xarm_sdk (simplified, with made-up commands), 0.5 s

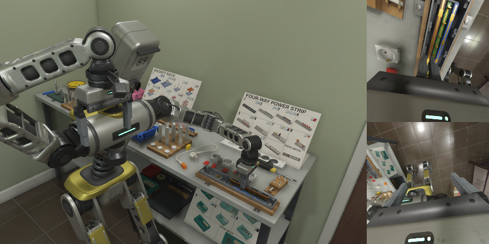R 282 -192 471, 0 0 -100, 0 -100 0, 110. L 417 378 41, 0 0 -100, 3 -100 0, 6. Base. Camera 775 -522 793, -55 70 -45, 77 64 5
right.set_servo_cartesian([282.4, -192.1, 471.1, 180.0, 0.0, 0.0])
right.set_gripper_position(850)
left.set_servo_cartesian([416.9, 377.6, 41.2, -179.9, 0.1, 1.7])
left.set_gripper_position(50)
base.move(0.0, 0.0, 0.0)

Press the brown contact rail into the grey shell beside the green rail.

left.set_servo_cartesian([417.2, 377.5, 29.6, -179.9, 0.1, 1.6])
left.set_gripper_position(4)
base.move(0.2, 0.0, 0.0)
